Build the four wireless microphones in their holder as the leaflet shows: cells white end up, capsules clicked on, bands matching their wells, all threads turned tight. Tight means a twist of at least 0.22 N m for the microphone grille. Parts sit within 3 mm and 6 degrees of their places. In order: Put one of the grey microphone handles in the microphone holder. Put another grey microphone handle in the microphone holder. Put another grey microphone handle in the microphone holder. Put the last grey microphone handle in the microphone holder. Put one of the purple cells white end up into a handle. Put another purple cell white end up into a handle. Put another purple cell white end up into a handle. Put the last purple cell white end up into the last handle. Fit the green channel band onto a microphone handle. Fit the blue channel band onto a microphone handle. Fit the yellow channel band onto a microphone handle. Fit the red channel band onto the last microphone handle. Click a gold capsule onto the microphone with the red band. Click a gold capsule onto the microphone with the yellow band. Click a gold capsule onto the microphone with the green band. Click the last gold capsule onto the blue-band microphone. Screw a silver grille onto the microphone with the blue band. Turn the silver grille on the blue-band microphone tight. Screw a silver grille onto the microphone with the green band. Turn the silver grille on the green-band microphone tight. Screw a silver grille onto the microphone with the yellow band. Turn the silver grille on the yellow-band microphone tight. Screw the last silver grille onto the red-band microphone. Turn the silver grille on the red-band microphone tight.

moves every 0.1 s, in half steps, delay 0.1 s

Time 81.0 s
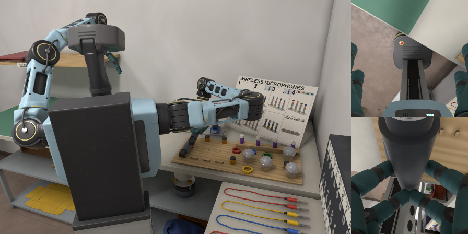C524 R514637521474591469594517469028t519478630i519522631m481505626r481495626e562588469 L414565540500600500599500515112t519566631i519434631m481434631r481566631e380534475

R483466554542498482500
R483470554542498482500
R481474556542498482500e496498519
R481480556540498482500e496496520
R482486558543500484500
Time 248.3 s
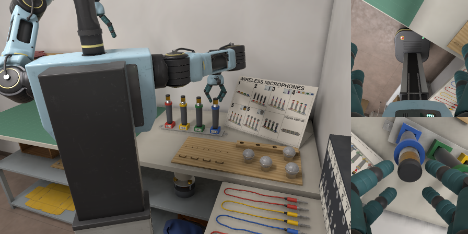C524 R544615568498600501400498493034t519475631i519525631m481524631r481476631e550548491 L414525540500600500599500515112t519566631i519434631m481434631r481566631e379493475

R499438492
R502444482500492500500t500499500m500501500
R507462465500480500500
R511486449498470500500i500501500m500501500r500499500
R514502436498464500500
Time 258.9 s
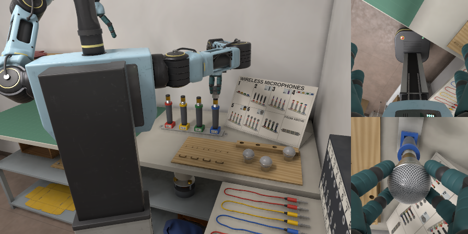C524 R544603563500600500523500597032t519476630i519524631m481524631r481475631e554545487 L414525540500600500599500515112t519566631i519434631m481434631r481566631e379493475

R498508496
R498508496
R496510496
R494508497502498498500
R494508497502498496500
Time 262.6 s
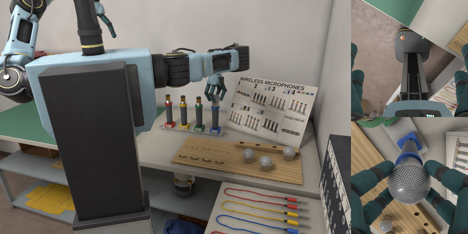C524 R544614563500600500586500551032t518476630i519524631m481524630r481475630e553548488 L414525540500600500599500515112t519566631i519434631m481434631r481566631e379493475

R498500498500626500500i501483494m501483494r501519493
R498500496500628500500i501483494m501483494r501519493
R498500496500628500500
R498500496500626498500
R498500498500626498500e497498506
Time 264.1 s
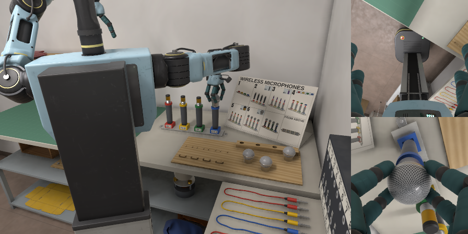C524 R544614563500600500425500434032t518476630i519524630m481524630r481475630e553548487 L414525540500600500599500515112t519566631i519434631m481434631r481566631e379493475

R498500498500626500500
R500500498500626500500e498494504
R500500498500626500500
R500500498502628500500
R498500498502628500500
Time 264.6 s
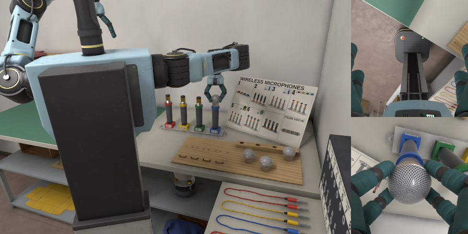C524 R544614563500600500403500525032t518476630i519524630m481524630r481475630e553547488 L414525540500600500599500515112t519566631i519434631m481434631r481566631e380493475

R498500498502626500500
R498500498500600502500t500505499i501491498m501491498r500510498
Rt500500501i500501500m500500499r500501500
R500500498500494500500t500498500i500502500m500502500r500498500
R500500498500436500500t500496500i500504500m500504500r500496500
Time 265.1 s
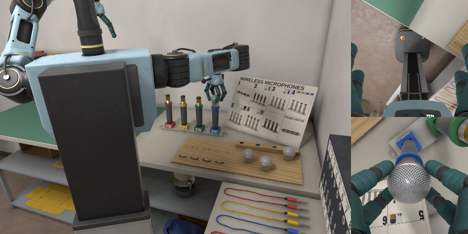C524 R544614563500600500444500583034t518475631i519525631m481525630r481474630e553548488 L414525540500600500599500515112t519566631i519434631m481434631r481566631e380493475

R498500496500396500500t500496499i500503500r500496500
R498498496500380500500m500503500
R498496496502376500500r500499500
R498496498502374500500t500498500i500502500m500502500e498494504
R498498498500374500500t500498501
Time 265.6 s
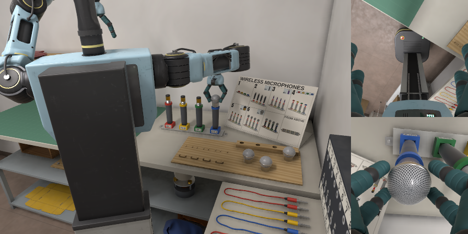C524 R544615563500600500402500518042t518471630i519529631m481529630r481470630e553548487 L414525540500600500599500515112t519566631i519434631m481434631r481566631e379493475

R498498498500374500500m500502501r500499501
R498500496500376500500i500502501
R500498496500374500500
R500498498502374500500
R498496498502374500500
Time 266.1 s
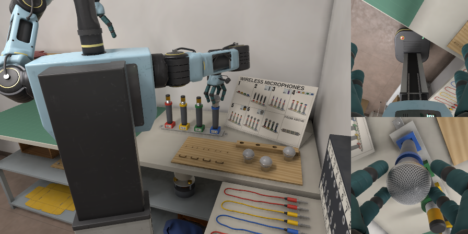C524 R544615563499600500430499428046t518469631i519531631m481531631r481469631e553548488 L414525540500600500599500515112t519566631i519434631m481434631r481566631e379493475

R498498496502376500500
R498498496500376498500
R498498498500376498500
R498498498500374500500e497496506
R498498498502374500500
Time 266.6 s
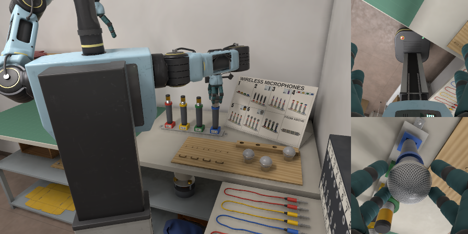C524 R544615563500600499520499402046t518469631i519531631m481531631r481469631e553548488 L414525540500600500599500515112t519566631i519434631m481434631r481566631e379493475

R498498498502374500500
R498496496502376500500
R500498496500376500500
R500498496500376500500
R498498498500374500500
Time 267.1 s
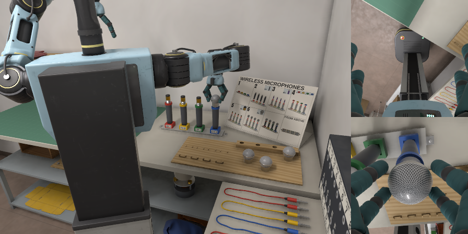C524 R544615563500600500592500461046t518469631i519531631m481531631r481469631e553548487 L414525540500600500599500515112t519566631i519434631m481434631r481566631e379493475

R498498498500374500500
R498498498500374500500e497498506
R500498496500376500500
R498498496500376500500
R498498496500374500500
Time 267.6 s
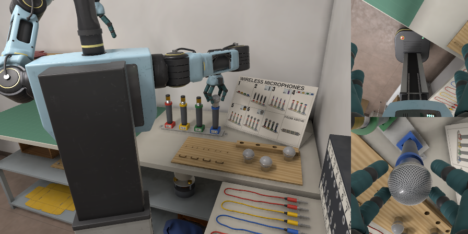C524 R544615563500600500584500555046t518469631i519531631m481531631r481469631e553548488 L414525540500600500599500515112t519566631i519434631m481434631r481566631e379493475

R498498498500374500500
R500498498500394500500t500511500i500489500m500489500r500511500
R500498498500430500500t500503499i500494499m500494499r500506499
R498498498500464500500t500503500i500496500m500496500r500504500
Rt500502500i500496499m500497499r500504499
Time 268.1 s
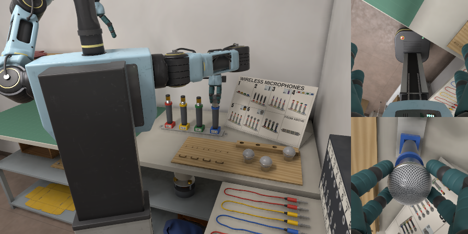C524 R544615563500600500521500598036t519474631i519526631m481526631r481474631e553548487 L414525540500600500599500515112t519566631i519434631m481434631r481566631e379493475

Rt500509498i500489497m500489497r500512497
Rt500513496i500481494m500482494r500519494
Rt500514496i500479493m500480494r500521493
Rm500480494
R498496496500524500500t500508498i500486496m500487496r500513496
R500496496500566500500e498494502
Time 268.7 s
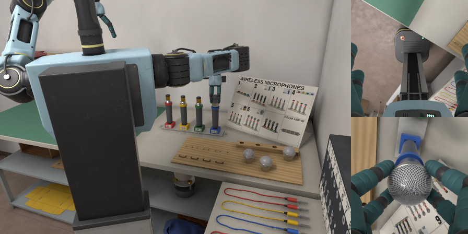C524 R544615563500600500518500598031t519477630i519524631m481524631r481477631e553549488 L414525540500600500599500515112t519566631i519434631m481434631r481566631e379493475

R500496496500602500500i500485496m500486496r500514496
R498496496502620500500t499510497i500483495m500483495r500516495
R498496496500626500500t499511497i500481494m500481494r500518494
R498496496500628500500t499512497i500480494r500519494
R498496498500628500500
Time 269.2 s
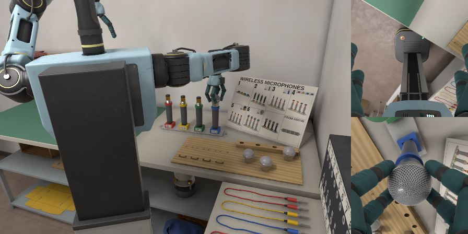C524 R544615563500600500578500563031t519477630i519524631m481524631r481476631e553548487 L414525540500600500599500515112t519566631i519434631m481434631r481566631e379493475

R498496498500628500500
R498496498500628500500
R498496496500628498500e498492504
R498496496500628498500
R498496496500628500500
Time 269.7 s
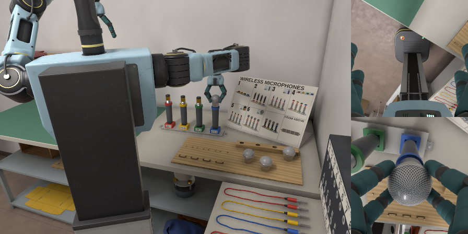C524 R544615563500600500595500469031t519477630i519524631m481524631r481477631e553548488 L414525540500600500599500515112t519566631i519434631m481434631r481566631e379493475

R498496496500628500500
R498496496500628500500
R498496496500626500500
R498496496500626500500
R498496498500628500500
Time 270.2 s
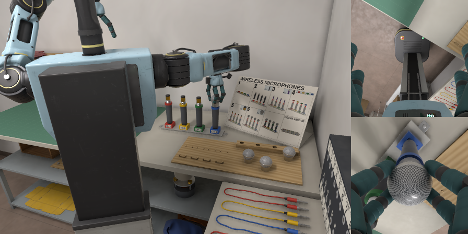C524 R544615563500600500526500403031t519477630i519524631m481524631r481477631e553548487 L414525540500600500599500515112t519566631i519434631m481434631r481566631e379493475

R498496498500628500500
R498496498500628500500
R498496496500628500500
R498496496500628500500e498494504
R498496496500628500500
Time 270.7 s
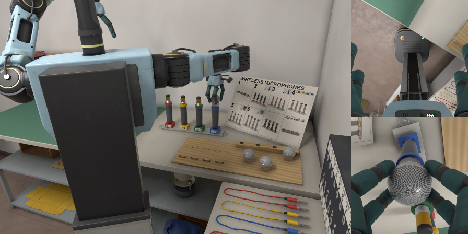C524 R544615563500600500433500425031t519477630i519524631m481524631r481477631e553548487 L414525540500600500599500515112t519566631i519434631m481434631r481566631e379493475

R498496498500628500500
R498496498500628500500
R498496496500628500500
R498496496500626500500
R498496496500626500500
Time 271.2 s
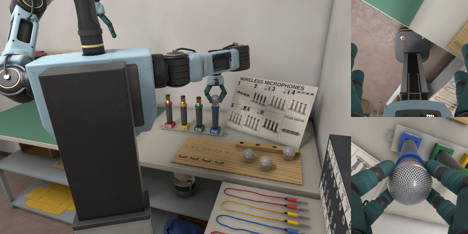C524 R544615563500600500401500515031t519477630i519524631m481524631r481477631e553548487 L414525540500600500599500515112t519566631i519434631m481434631r481566631e379493475

R498496498500628500500
R498496498500602500500t500506498i500490497m500490497r500510497
Rt500501500i500499500m500499500r500501500
R498496496502494500500t500498500i500502500m500502500r500498500e500492502
R500496496502436500500t500496500i500504500m500504500r500496500
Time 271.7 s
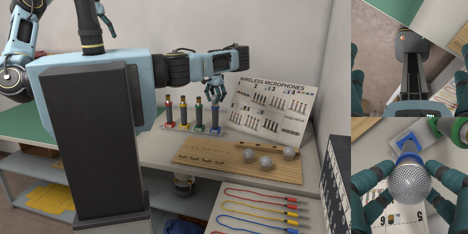C524 R544615563500600500444500583033t519476631i519525631m481525631r481476631e553548488 L414525540500600500599500515112t519566631i519434631m481434631r481566631e379493475

R500496496500398500500t500494500i500505500m500506500r500494500
R498498496500380500500t499494500i500505500m500506500r500494500
R498498498500374500500i500503500m500503500r500496500
R498498498500374500500t500498500r500498500
R498498498500374500500
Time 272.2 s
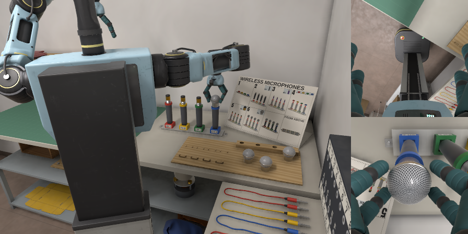C524 R544615563500600500404500527046t518469631i519531631m481531631r481469631e553548487 L414525540500600500599500515112t519566631i519434631m481434631r481566631e379493475

R498498496500376500500
R498498496502376500500
R500498496502374500500
R500498498502374498500
R498498498500374498500e497494506
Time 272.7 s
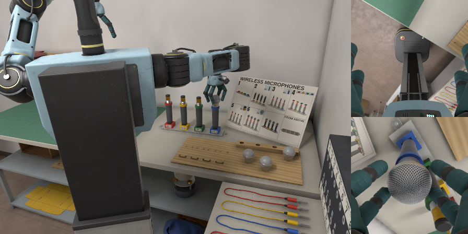C524 R544615563499600500424500435046t519469631i519531631m481531631r481469631e553548487 L414525540500600500599500515112t519566631i519434631m481434631r481566631e379493475

R498498498500376500500
R498498498500376500500
R498498496500374500500
R498498496502374500500
R498498496502374500500
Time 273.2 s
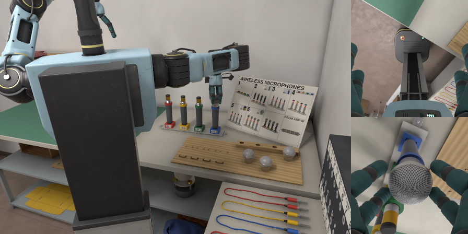C524 R544615563500600500511500401046t519469631i519531631m481531631r481469631e553548488 L414525540500600500599500515112t519566631i519434631m481434631r481566631e379493475

R500498498502376500500
R500496498500376500500
R498498498500376500500
R498498496500374500500
R498498496502374500500e500492502
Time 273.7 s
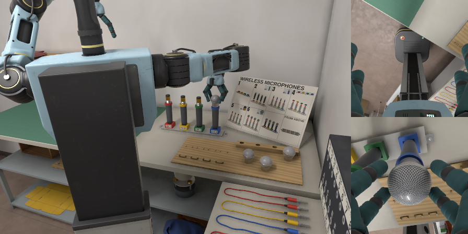C524 R544615563500600499588500453046t519469631i519531631m481531631r481469631e553548488 L414525540500600500599500515112t519566631i519434631m481434631r481566631e379493475

R500498496502374500500
R498496498500376500500
R498498496500376500500
R498498498500374500500
R500498498500374500500
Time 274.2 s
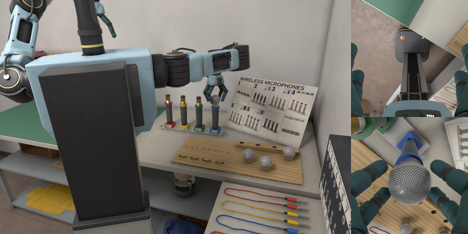C524 R544615563500600500589500546046t519469631i519531631m481531631r481469631e553548488 L414525540500600500599500515112t519566631i519434631m481434631r481566631e379493475

R500498498500374500500
R498498498500396500500t500511500i500489500m500489500r500511500
R498498496500430500500t500503500i500495499m500495499r500505499
R498498496500464500500t500503500i500496500m500497500r500504500
Rt500501500i500498500m500498500r500502500
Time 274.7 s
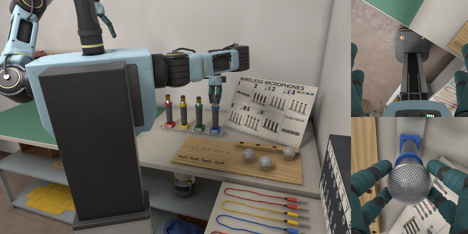C524 R544615563500600500524500597036t519474631i519526631m481527631r481474631e553548488 L414525540500600500599500515112t519566631i519434631m481434631r481566631e379493475

Rt500508499i500490498m500490498r500510498
Rt500512497i500482495m500482495r500518495
Rt500513496i500479493m500479494r500521493
hold
R498496498502524500500r500519494
R498496498502566500500m500481494
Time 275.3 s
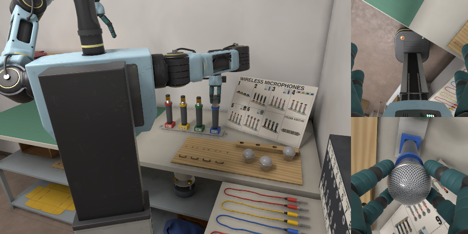C524 R544615563500600500518500598031t519476630i519523631m481525631r481476631e553548488 L414525540500600500599500515112t519566631i519434631m481434631r481566631e379493475

R498496496500602500500t499511497
R498496496500620500500
R498498498500626500500e497494506
R498498498500628500500
R498496498500628500500
